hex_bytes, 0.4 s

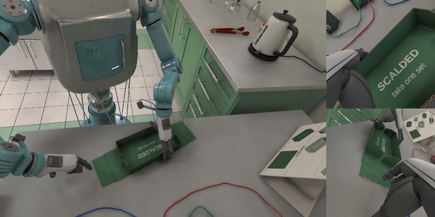R -222 645 258, 2 100 8, 97 -4 25, 72, tips 15 -12 123, 16 106 123, 6 44 74. L 70 673 419, -14 98 12, -41 -16 90, 96, tips 15 36 106, 21 -129 107, 4 -130 109. Base. Camera 695, 10 74 67, 99 -14 0

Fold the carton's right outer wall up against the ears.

80080080080080080094CA6ECFB5F28869BC6C27E5CDE9D58008008008008008000008008008008037F47FE800800800800800800
